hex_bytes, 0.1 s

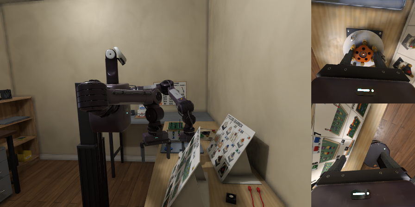R -10 381 810, 0 100 0, -95 0 -30, 110. L 192 476 1086, 0 100 0, 99 0 -12, 60. Base. Camera 545, 0 15 99, 100 3 0

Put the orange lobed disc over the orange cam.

8008008008008008000008008008008008008008AC800800800
